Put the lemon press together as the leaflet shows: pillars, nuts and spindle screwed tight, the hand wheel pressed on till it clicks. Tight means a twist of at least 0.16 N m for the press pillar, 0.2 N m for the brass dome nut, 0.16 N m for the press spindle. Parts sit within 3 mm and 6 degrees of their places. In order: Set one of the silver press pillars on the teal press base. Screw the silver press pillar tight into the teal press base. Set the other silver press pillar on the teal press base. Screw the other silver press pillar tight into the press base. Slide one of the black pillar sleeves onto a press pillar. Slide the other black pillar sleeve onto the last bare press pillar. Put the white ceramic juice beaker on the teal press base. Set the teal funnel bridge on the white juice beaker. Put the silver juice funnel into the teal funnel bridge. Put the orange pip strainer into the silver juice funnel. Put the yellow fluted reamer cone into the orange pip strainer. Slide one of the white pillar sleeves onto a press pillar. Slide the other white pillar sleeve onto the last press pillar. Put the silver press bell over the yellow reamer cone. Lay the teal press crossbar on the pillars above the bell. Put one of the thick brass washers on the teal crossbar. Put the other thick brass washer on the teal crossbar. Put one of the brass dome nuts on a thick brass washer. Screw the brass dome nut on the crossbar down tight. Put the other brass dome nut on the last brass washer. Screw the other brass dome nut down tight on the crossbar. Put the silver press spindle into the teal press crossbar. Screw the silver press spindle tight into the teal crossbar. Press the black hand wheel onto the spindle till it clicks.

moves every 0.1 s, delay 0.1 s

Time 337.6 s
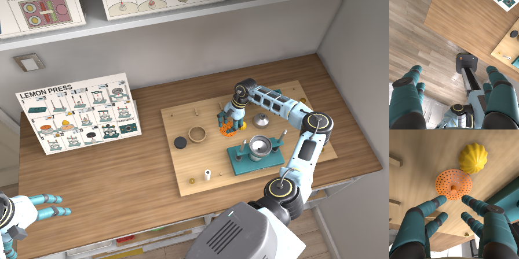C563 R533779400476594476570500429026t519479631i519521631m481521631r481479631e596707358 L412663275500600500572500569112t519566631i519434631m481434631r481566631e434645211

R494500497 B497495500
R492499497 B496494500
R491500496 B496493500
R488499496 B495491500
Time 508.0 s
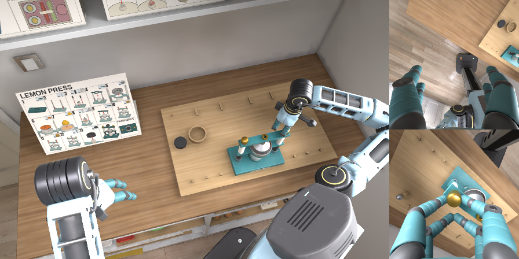C563 R579736376500600499434500425020t518482631i519518631m481505627r481493627e651689350 L448663284500600500572500569112t519566631i519434631m481434631r481566631e470644220

R512499501501577500500t500507498i501490497m500499500
R509499500501557500500t500502499i500496499m500499500r500501500
R505500499500529500500t500499500i500501500m500500499r500500499
R498500498500490500500t500497500i500503500m500503500r500497500
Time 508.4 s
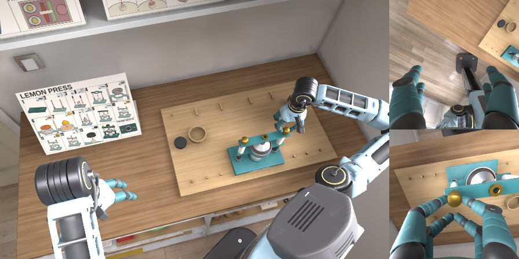C563 R582736378500600500400500496021t518482631i519519631m481506628r481492628e652687347 L448663284500600500572500569112t519566631i519434631m481434631r481566631e470644220

R493500498500457500500t500495500i500505500m500505500r500495500
R489499496500434500500t501492499i500507499m500513502r500488502
R489499494500424500500t500495500i500503500m500514503r500487503
R490499491500420500500t500498500m500512503r500489503
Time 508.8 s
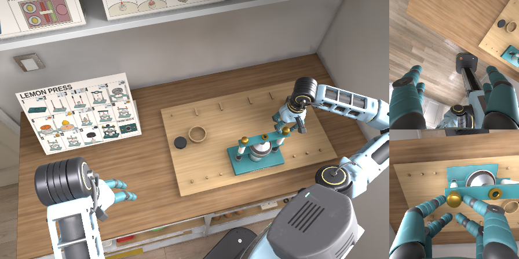C563 R581736378500600500404500471031t518477631i519524631m481512628r481487628e652688348 L448663284500600500572500569112t519566631i519434631m481434631r481566631e470644220

R492500489500419500500m500508502r500493502
R494500487500418500500r500496501
R496499486500418500500e500505502
R499499486500418500500r500498500
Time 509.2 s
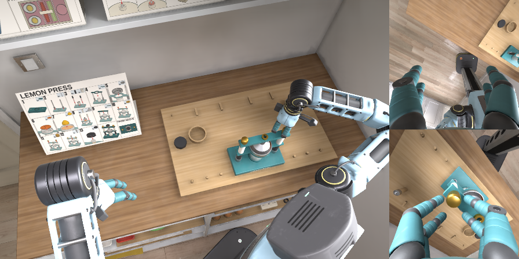C563 R578736375500600500459500409034t518475631i519525631m481523631r481477631e650689351 L448663284500600500572500569112t519566631i519434631m481434631r481566631e470644220

R502499486500419500500m500501500
R505500487500419500500
R507500488500419500500
R509499490500418500500
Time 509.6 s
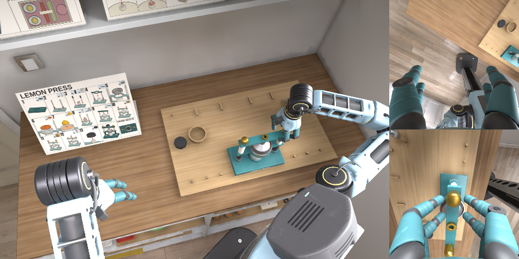C563 R578736371500600500543500410034t518475631i519525631m481525631r481475631e651689350 L448663284500600500572500569112t519566631i519434631m481434631r481566631e470644220

R511499492500418500500e509499487
R512499494500418500500
R513500497500418500500
R513500499500418500500
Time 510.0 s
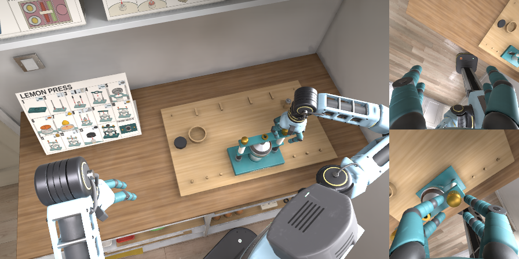C563 R581736369500600500597500475034t518475631i519525631m481525631r481475631e654689346 L448663284500600500572500569112t519566631i519434631m481434631r481566631e470644220

R513500502500418500500
R512499505500418500500e505502491
R511499508500419500500e504505494
R508499510500419500500
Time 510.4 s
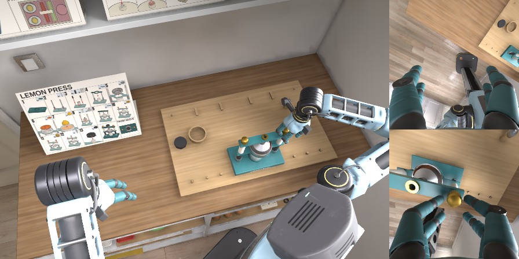C563 R585736369500600500581500558034t518475631i519525631m481525631r481475631e656688341 L448663284500600500572500569112t519566631i519434631m481434631r481566631e470644220

R506500511500418500500t500505500i500495500m500495500r500505500
R503500511500418500500
R500500511500422500500t500505500i500494500m500495500
R499499508501442500500t500505500i500494500m500495500r500505500
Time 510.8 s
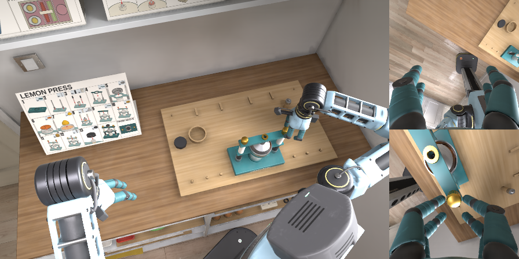C563 R587736373499600500509500600028t518478631i519522631m481522631r481478631e657689341 L448663284500600500572500569112t519566631i519434631m481434631r481566631e470644220

R499499504t500501500i500498500m500499500r500501500
Rt500513495i500478491m500480492r500520492
Rt500525487i500462477m500464479r500536479
Rt500529484i500458471m500462474r500538474
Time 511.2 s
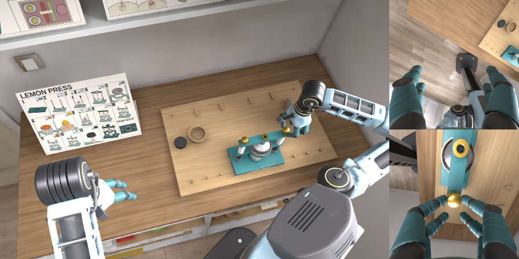C563 R587736375499600500460500592022t518481631i519519631m481516630r481484630e656690342 L448663284500600500572500569112t519566631i519434631m481434631r481566631e470644220

Rt500524488i500462476m500478485r500522485
R501499498500504500500t500522490i500465480m500481488r500519489
R502499495500524500500t500521491i500467482m500482490r500517490
R502499491500547500500t501520492i500468483m500484491r500516491e501500497
